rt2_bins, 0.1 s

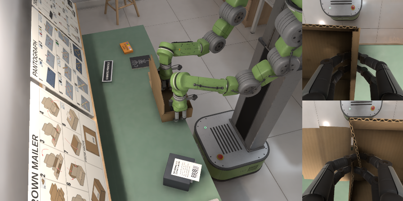R 478 -104 815, 0 0 -100, 0 100 0, 0, tips 18 5 140, 18 21 144, -18 6 140, -18 -10 143. L 483 119 821, 1 0 -100, 4 100 0, 5, tips 19 12 145, 18 -9 145, -18 -10 145, -18 11 146. Base. Camera 823 894 1919, -17 -63 -76, -96 27 -1

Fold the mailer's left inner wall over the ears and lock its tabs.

0 128 128 128 128 128 128 250 128 127 128 128 128 128 128 128 128 128 128 128 128 128 129 128 128 128 242 128 129 128 128 128 128 128 128 128 128 129 128 128 128 128
